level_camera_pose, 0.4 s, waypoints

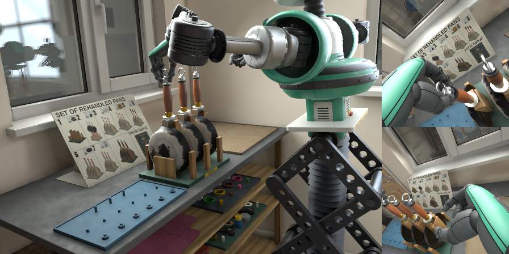R 187 107 1473, -50 47 -72, -82 0 57, 21, tips 14 22 125, 15 72 126, 6 43 74, -10 40 66, -22 39 59. L -93 127 1198, 1 100 0, 83 0 -56, 12, tips 16 -32 124, 23 -58 125, 5 -60 124, -10 -43 56, -22 -42 51. Base. Camera 490, -1 25 97, 100 6 0
R547527618450547428418500557021t500500500i500500500m500500500r500500500l500500500 L477532549501600500583500444012t500500500i500500500m500500500r500500500l500500500 B500500500

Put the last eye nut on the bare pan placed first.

Rl500501500 L477532549501600501514501401000t501483494i498511496m501504499
